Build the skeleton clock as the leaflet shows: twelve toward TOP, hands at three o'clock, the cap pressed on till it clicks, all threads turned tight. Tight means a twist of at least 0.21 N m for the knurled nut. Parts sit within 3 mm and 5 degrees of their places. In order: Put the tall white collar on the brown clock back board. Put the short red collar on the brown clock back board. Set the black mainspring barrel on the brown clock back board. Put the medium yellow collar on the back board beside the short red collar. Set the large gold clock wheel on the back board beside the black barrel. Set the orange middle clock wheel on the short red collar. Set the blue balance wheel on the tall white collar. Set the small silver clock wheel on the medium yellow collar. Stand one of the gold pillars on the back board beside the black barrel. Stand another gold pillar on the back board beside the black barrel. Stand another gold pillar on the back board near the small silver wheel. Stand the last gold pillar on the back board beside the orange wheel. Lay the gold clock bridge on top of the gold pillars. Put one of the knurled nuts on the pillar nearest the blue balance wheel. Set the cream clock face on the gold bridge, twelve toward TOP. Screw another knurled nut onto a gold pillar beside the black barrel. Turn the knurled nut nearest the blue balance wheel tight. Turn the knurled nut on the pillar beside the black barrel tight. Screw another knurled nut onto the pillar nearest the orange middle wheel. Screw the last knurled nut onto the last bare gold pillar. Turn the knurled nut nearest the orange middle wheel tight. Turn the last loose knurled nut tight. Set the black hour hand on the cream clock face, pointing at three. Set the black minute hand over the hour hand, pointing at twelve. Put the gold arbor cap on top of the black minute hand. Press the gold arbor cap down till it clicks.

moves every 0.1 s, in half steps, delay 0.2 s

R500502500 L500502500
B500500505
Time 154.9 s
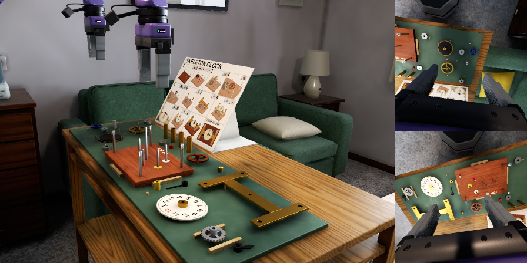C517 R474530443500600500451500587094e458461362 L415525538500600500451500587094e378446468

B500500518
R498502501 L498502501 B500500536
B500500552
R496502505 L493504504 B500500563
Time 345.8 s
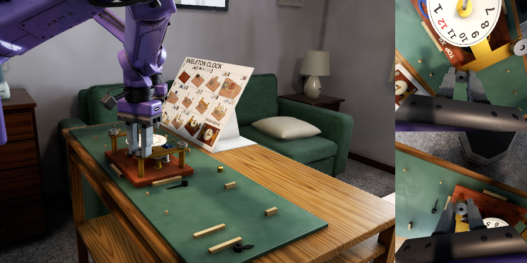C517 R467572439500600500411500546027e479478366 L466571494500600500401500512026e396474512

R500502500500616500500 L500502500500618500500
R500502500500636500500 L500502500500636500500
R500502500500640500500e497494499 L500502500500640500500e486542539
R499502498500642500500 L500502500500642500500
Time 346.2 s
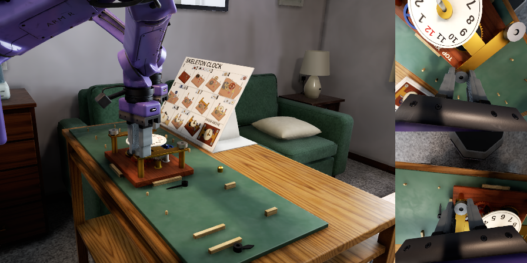C517 R466572439500600500439500579027e479479366 L466571494500600500416500554026e395478517

R499502498500642500500 L500502500500642500500
R499502498500644500500 L502502499500642500500e488544531
R499502498500644500500 L502502499500642500500
R499502498500644500500 L502502499498642501500
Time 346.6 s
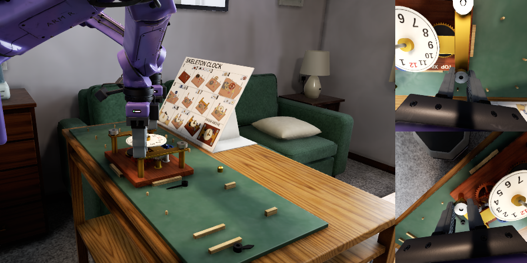C517 R466572439500600500504500600027e479478366 L466571495500600500470500595026e394484521

R499502498500644500500 L502502499498642501500e492540521
R499502498500644500500 L502502499498642501500
R499502498500642500500 L502502499499644498500e491540520
R499502498500642500500 L501502497499644498500
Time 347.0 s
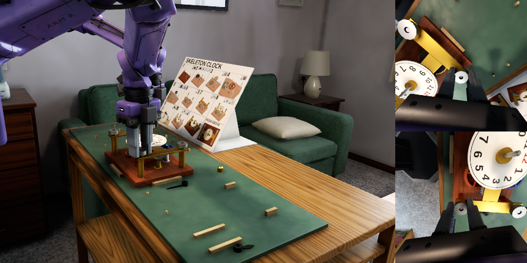C517 R466572439500600500581500558027e480479366 L466571495499600500556500583026e392493526

R498502497500642500500 L501502497499642498500e495542515
R498502497500644500500 L501502497500642500500
R498502497500644500500 L501502497500642500500e493538511
R498502497500644500500 L499502498500644500500
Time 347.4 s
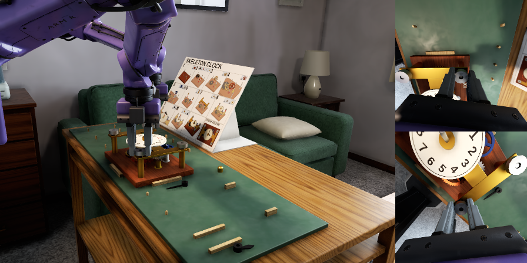C517 R467572439500600500598500482027e480480365 L466571495500600500599500516026e391499529

R498502497500642500500 L499502498500644500500e495538508
R498502497500642500500 L499502498500644500500
R498502497500644500500 L499502498498642501500e494534506
R498502497501644502500e500500496 L499502498500642500500
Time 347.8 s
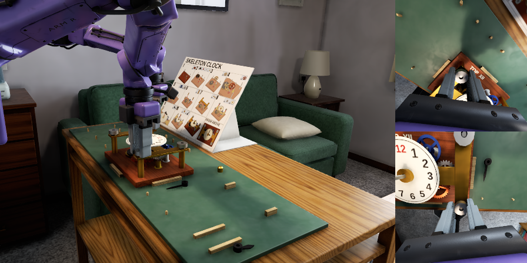C517 R467572439501600500555500417027e480481365 L466571495500600500580500440026e391506530

R496502498501644502500e500498496 L499502498500642500500e497534502
R496502498500642500500 L499502498500642500500
R496502498500642500500 L499502498500642500500e497536499
R497502499500640500500e503508493 L499502498500640500500
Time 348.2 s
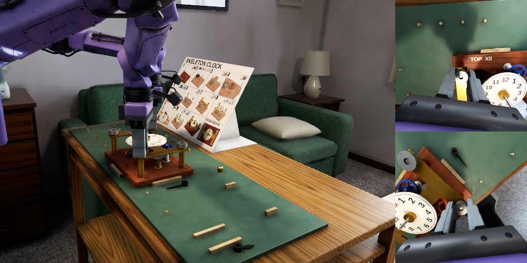C517 R467572439500600500478500403027e481482365 L466571495500600500512500401026e390511531

R497502499500608500500 L499502498500608500500e497526499
R497502499500564500500 L500502500500564500500
hold
hold
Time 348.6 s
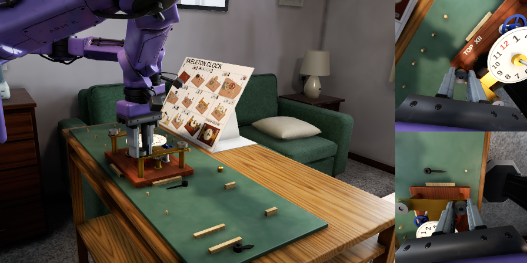C517 R467572439500600500422500437027e481482364 L466572495500600500449500414026e390516530

hold
hold
R497502499500498500510 L500502500500500500510
hold
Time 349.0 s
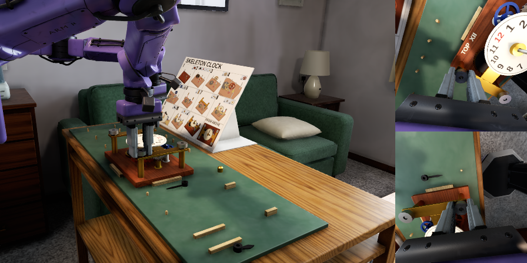C517 R467572439500600500416500447027e481483364 L466572495500600500439500421026e390517530

hold
hold
R500502500500484500500 L499502498500484500500
R500502500500444500500 L499502498500442500500
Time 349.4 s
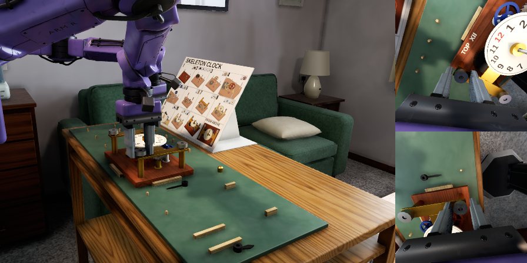C517 R466572439500600500416500446037e481483364 L466572495500600500439500421036e390517530

R500502500500404500500 L500502500500400500500e499474503
R500502500500376500500 L500502500500372500500
R500502500500364500500 L500502500500362500500
R500502500500362500500e496492498 L500502500500358500500e502460499
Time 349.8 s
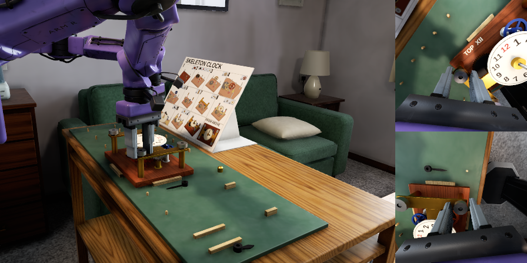C517 R466572439500600500445500416037e481482364 L466572494500600500478500402036e390513530

R500502500500360500500 L500502500500356500500
R500502500500360500500 L500502500500356500500e499462498
R500502500500360500500 L500500500500358500500
R500502500500362500500 L500502500500358500500e504466495
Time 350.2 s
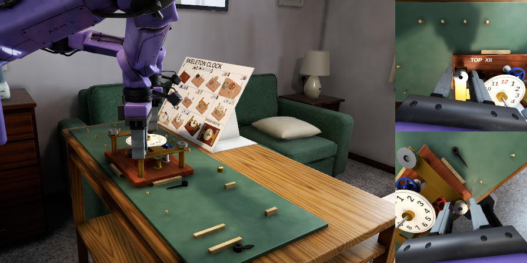C517 R466572439500600500521500402037e481482365 L466572494500600500555500417036e391507530

R500500500500362500500 L500502500500358500500
R500502500500362500500 L498502501500358500500
R500502500500360500500 L500502500500358500500e502460492
R500502500500360500500 L500502500500358500500
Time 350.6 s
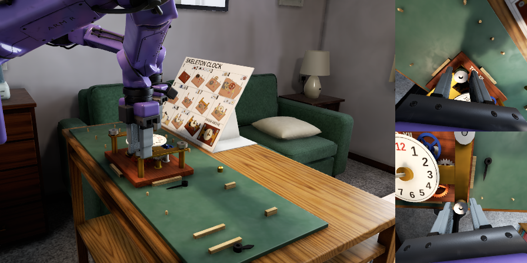C517 R466572439500600500583500445037e480480365 L466572494500600500598500482036e391501529

R500502500500360500500 L500502500500356500500e503462489
R500502500500362500500 L500500500500356500500
R500502500500362500500 L500502500500356500500e504456483
R500502500500360500500 L500502500500358500500
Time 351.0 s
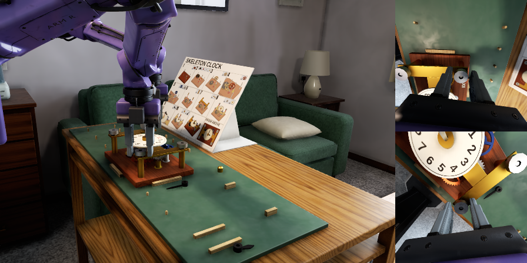C517 R467572439500600500598500520037e480479365 L466572494500600500581500559036e392495527

R500502500500360500500 L500502500500358500500e505458481
R500502500500360500500 L500500500500358500500
R500502500500362500500 L500500500500358500500e505458478
R500502500500362500500 L498500501500358500500
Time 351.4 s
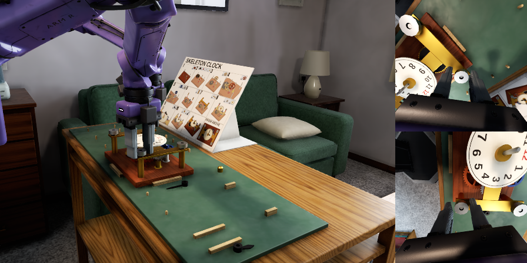C517 R467572439500600500555500584037e479479365 L466572494500600500514500599036e393488524

R500502500500360500500 L500502500500358500500
R500502500500360500500 L500502500500358500500e508454467
R499502498500376500500 L500502500500356500500
R499502498500418500500 L500502500500356500500e506458464
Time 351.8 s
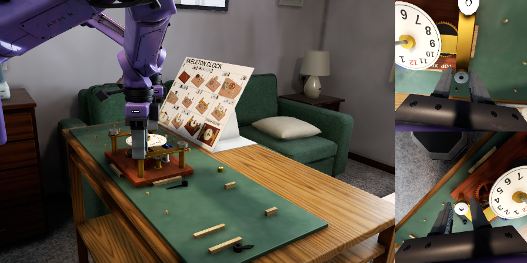C517 R467572439500600500480500598037e479478366 L466572494500600500439500579036e394481519

R498502501498458501500 L501502502500374500500
L501502502500416500500
L501500502500458500500
hold
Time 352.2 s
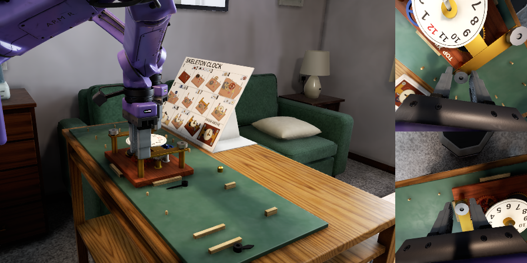C517 R466572439499600500446500584037e479478366 L466572494500600500402500519036e396475513

hold
hold
R499502498502500499463 L499502498500500500463
hold
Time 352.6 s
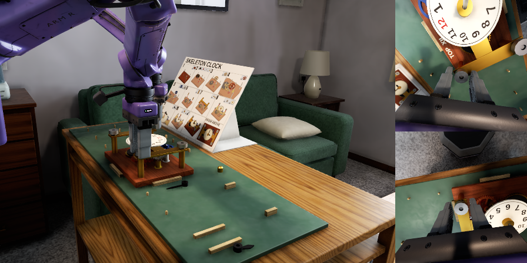C517 R466572439499600500446500584037e479478366 L466572495500600500401500513036e396475513

hold
L500502500
R500502500500504500500 L500502500500504500500
R500502500500536500500 L500502500500536500500
R500502500500576500500 L500502500500580500500e490522530
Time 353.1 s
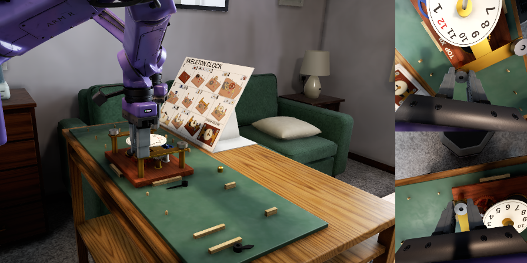C517 R466572439500600500446500584027e479478366 L466572495500600500401500513027e396475513

R500502500500612500500 L500502500500616500500
R500502500500628500500 L500502500500634500500
R499502498500634500500 L500502500500640500500e486542539
R501502497500636500500 L500502500500642500500
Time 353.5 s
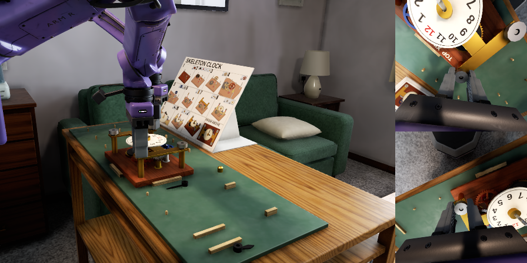C517 R466572439500600500476500597027e479478366 L466572495500600500411500545027e395477516

R501502497500636500500e498496497 L500502500498642501500
R501502497500636500500 L500502500498642501500e488544531
R501502497500638500500 L500502500498642501500
R501502497500638500500 L500502500499644498500e490542525
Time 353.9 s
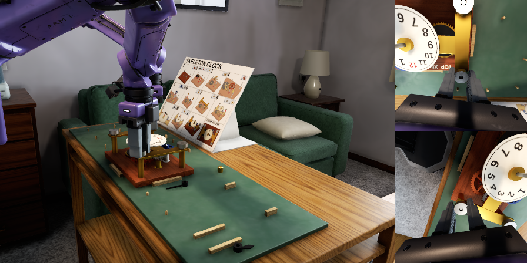C517 R466572439500600500557500582027e480479366 L466572495500600500479500598027e393486523

R501502497500638500500 L500502500499644498500
R500502496500636500500 L499502498499642498500e492542521
R498502497500636500500 L499502498500642500500
R498502497500636500500 L499502498500642500500e495540515
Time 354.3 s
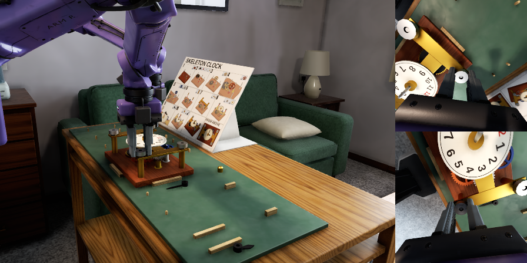C517 R467572439500600501596500528027e480480365 L466572495500600500548500588027e392492526

R498502497498622501500 L499502498500644500500
R498502497498606501500 L499502498500642500500e493536511
R498502497500590500500 L499502498500642500500
R498502497500584500500 L499502498500642500500e494536509
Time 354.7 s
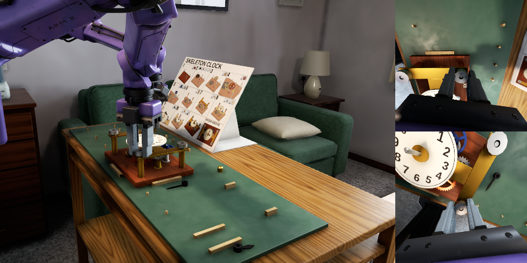C517 R467572439501600501589500455027e480480365 L466572495500600500596500526027e391498528

R498502497500572500500e498494497 L499502498500644500500
R498502497500560500500 L499502498500644500500e499540506
R498502497500550500500 L499502498500644500500
R496502498501544502500 L499502498500642500500
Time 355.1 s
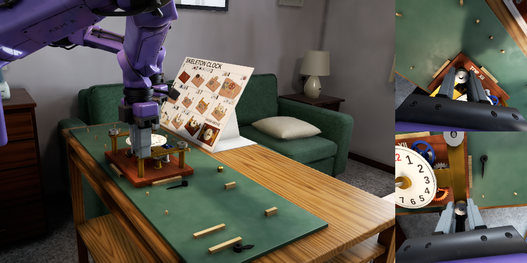C517 R467572439501600500554500416027e480481365 L466572495500600500580500440027e391506530

R496502498501544502500e499500494 L499502498500642500500e497532502
R496502498501542502500 L499502498500642500500
R496502498500542500500 L499502498500642500500e496538500
R496502498500542500500e500502496 L499502498500640500500
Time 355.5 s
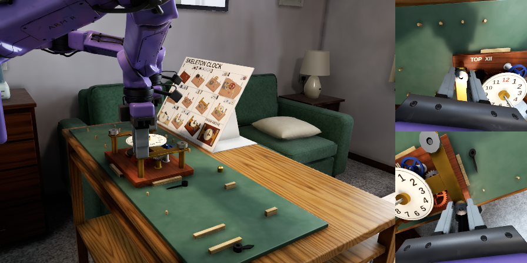C517 R467572439501600500530500405027e480480365 L466572495500600500513500401027e390512531

R496502498500544500500 L499502498500608500500
R496502498500544500500 L500502500500564500500
R497502499500538500500
R500502500500492500500 L499502498500490500500
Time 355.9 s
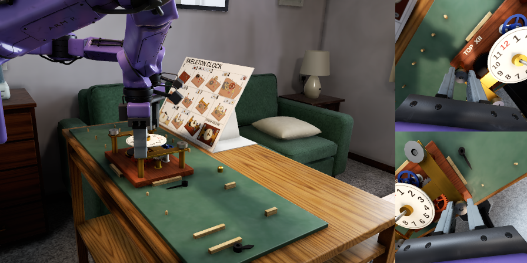C517 R467572439501600500507500400027e480481365 L466572495500600500444500417027e390517530

hold
hold
hold
hold
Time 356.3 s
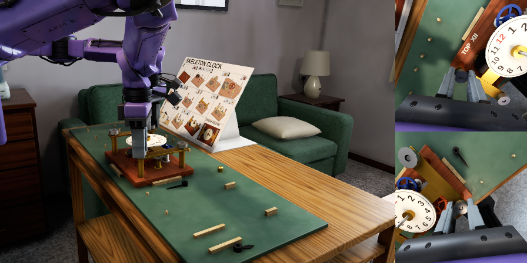C517 R467572439501600500504500400027e480481365 L466572495500600500444500417027e390517530

R499502498500498500510 L499502498500500500510
R499502498500498500509 L499502498500500500509
hold
hold
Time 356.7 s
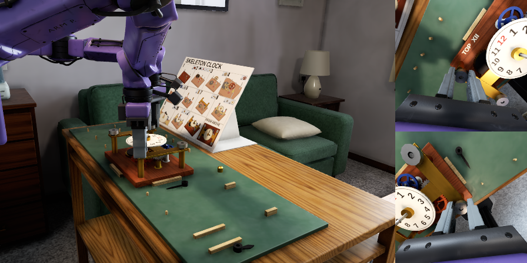C517 R467572439501600500507500400028e480481365 L466572495500600500445500416030e390517530

R500496500 L501502502500488500500
R502478499 L501502502500448500500
R508462490500490500500 L500502500500406500500e503474501
R527462467500468500500 L500500500500376500500
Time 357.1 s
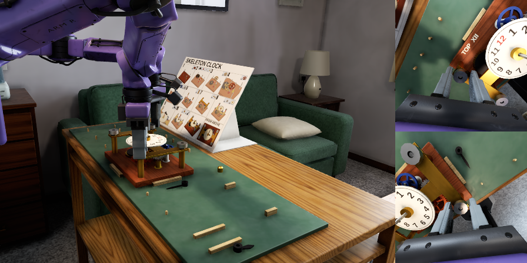C517 R467572439501600500508500400036e480481364 L466572494500600500448500415036e390516530

R546476441498444501500 L497500499500366500500e503468501
R565498418498422501500 L500500500500362500500
R576518406498410501500 L500502500500362500500
R580530401500404500500 L500502500500362500500e505466497
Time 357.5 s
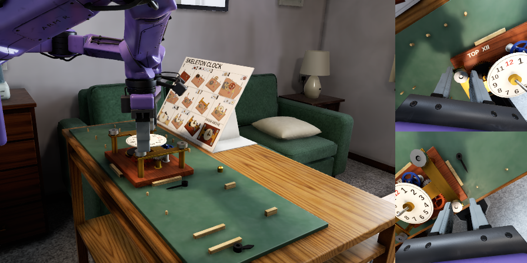C517 R471566433501600500527500404036e478480354 L466572495500600500512500401036e390511531

R581538399500404500500 L500502500500362500500
R581538399500404500500 L500502500500360500500e504468495
R581542399499402498500 L500504500500360500500
R581540399499402498500 L500502500500360500500e505464492
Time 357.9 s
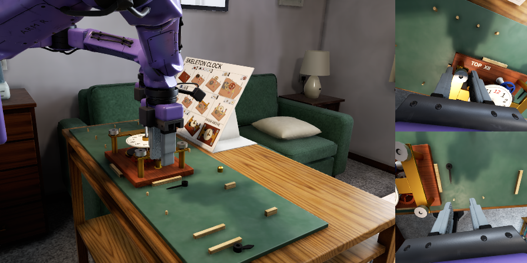C517 R484570417500600501572501430036e476483339 L466572494500600500578500438036e391505530

R581540399499402498500 L500500500500360500500
R581540399499402498500 L498500501500362500500e504460491
R581540399499402498500 L500502500500362500500
R583540398499402498500 L500502500500362500500e504460488
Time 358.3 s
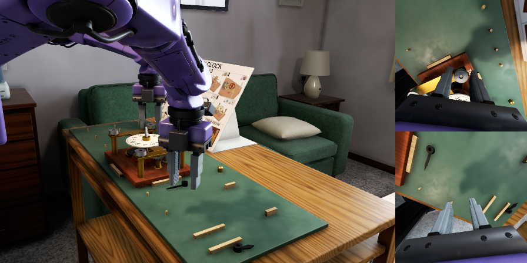C517 R496575403500600501596501472036e472488329 L466572494500600500600500502036e391501529

R582538400499404498500 L500502500500360500500
R576536406497410499500 L500502500498360501500e503460486
R567532419497422499500 L500502500498360501500
R554526434499438498500 L498502501498360501500e504462483
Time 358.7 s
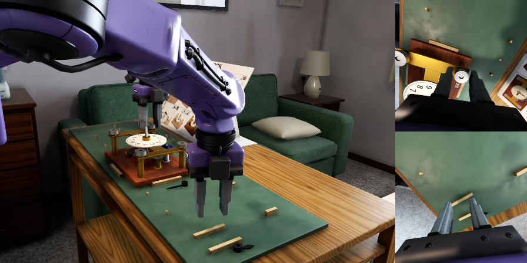C517 R511582385499600501595500532036e468494320 L466572494500600500562500578036e392493527

R539520453499454498500 L499502503500362500500
R523512472499472498500 L498502501500362500500
L500502500500362500500e507454472
L500500500500360500500
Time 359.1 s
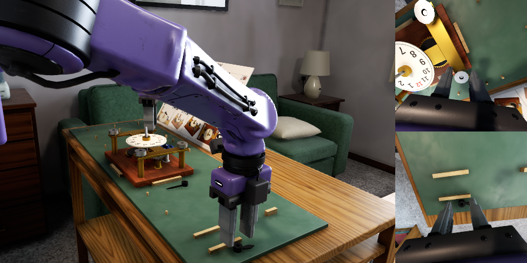C517 R519586374500600501578500562036e467496319 L466572494500600500488500599036e393487523

L500502500500374500500e505462474
L500500500500412500500
L500502500
hold
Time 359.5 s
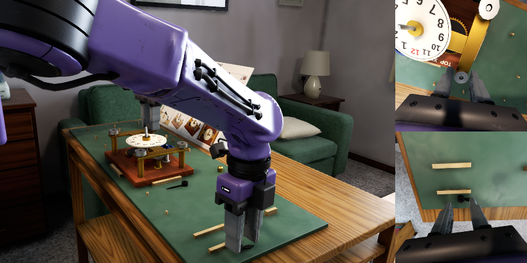C517 R520586373500600500576500565036e467496319 L466572494500600500424500565036e394480519

hold
hold
R500502500500500500492 L500502500500500500464
hold
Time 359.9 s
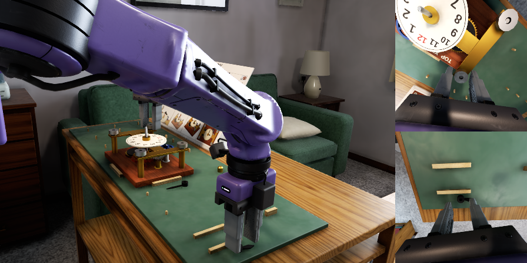C517 R520586373500600500576500565036e467496319 L466572494500600500416500555036e395480519

hold
hold
L500502500500502500500
R501506502 L500502500500530500500
R500510504500496500500 L500502500500572500500
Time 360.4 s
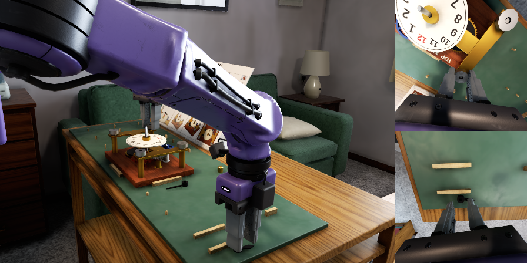C517 R520586373500600500576500565028e467496319 L466572494500600500416500555027e395480519

R500514504 L500502500500608500500e491532527
R499514503 L500502500500628500500
R500514500 L500502500500636500500e490542530
R500512500 L500502500500638500500
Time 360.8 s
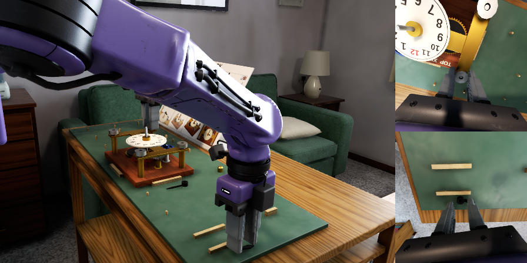C517 R520588374500600500575500566028e468496320 L466572495500600500444500583027e394482520

R500514500 L499502498500640500500e491542524
R500514500 L499502498500640500500
L499502498500640500500e494544520
L499502498500640500500
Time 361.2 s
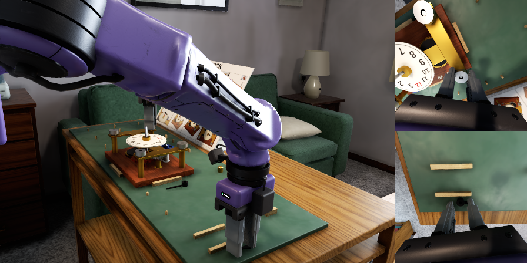C517 R520590374500600500575500566028e468496321 L466572495500600500528500596027e392491526

R500504500 L499502498500640500500
L499502498498640501500e496536512
L499502498498640501500
L499502498498640501500e495538510
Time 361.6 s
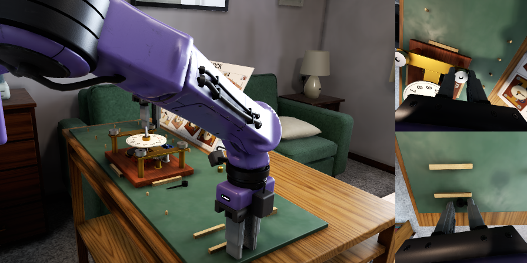C517 R520590374500600500575500566028e469496321 L466572495500600500588500548027e392497528

L499502498500628500500
L499502498500610500500
L499502498500594500500e496520505
L499502498500586500500
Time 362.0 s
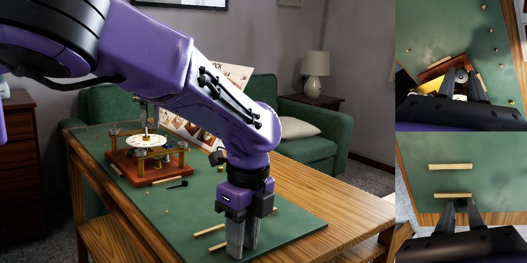C517 R520590374500600500575500566028e469496321 L466572495500600500599500484027e391502529

L499502498500574500500
L499502498500562500500e499518503
L499502498500552500500
L499502498500546500500
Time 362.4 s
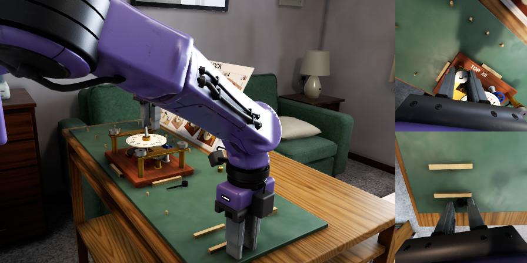C517 R520590374500600500575500566028e469496321 L466572495500600501581500441027e391506530

L499502498500544500500
L499502498500542500500
L499502498500542500500
L500502500500542500500
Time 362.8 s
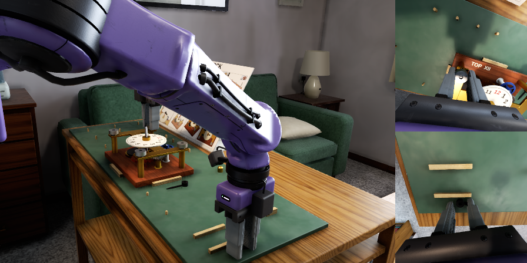C517 R520590374500600500575500566028e469495321 L466572495500600501560500420027e390508530

L500502500498544501500e499510503
L500502500498544501500
L500502500500542500500
L500502500500544500500
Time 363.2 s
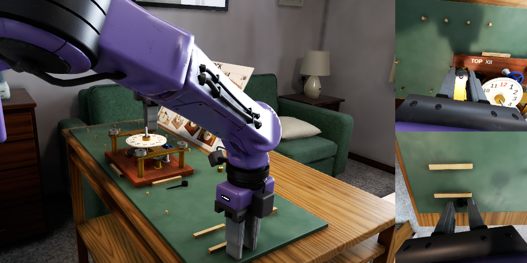C517 R520590374500600500575500566028e469496321 L466572495500600500539500408025e390510530

L500502500500538500500
L500502500500494500500
hold
hold
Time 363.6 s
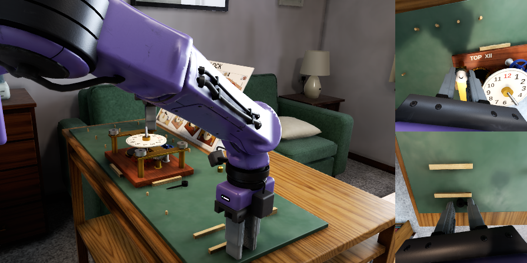C517 R520590374500600500575500566028e469496321 L466572495500600500521500402025e390511530

hold
hold
R500502500500500500472 L500502500500498500515
hold
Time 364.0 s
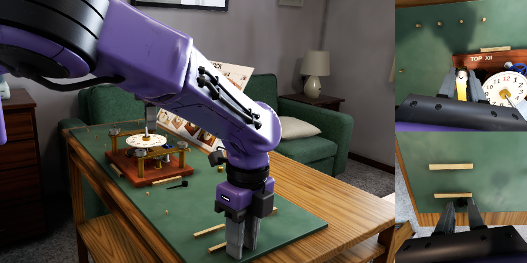C517 R520590374500600500575500566028e469496321 L466572495500600500529500404025e390510530

hold
hold
hold
hold
hold
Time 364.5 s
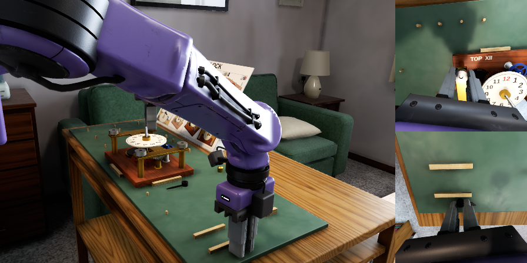C517 R520590374500600500575500566014e469496321 L466572495500600500530500404025e390510530

hold
R501498502 L498498501
R499480503e499500498 L497482502500498500500e495492503
R495460508500502500500e488494488 L491464508500494500500
R483446529500512500500e488482491 L472454524500478500500
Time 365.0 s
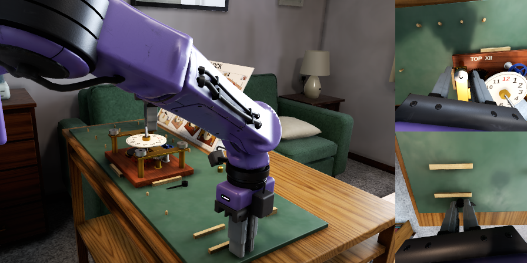C517 R520589374500600500575500566014e468496321 L466571495500600500530500405040e390510531

R467442553500522500500 L448454546500460500500
R451450581500534500500 L426464567500442500500
R440458600500542500500 L411474580500432500500
R432468612500546500500 L402482586498426501500e386474544
